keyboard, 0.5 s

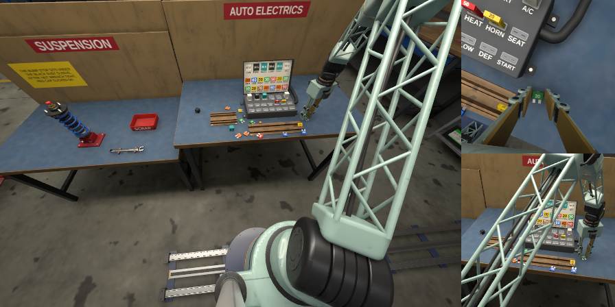R 513 708 807, -1 100 1, 93 0 38, 37. Base. Camera 1585, 0 82 57, 100 0 0

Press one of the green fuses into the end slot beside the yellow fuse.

> a2 r1 w4 k7 l3
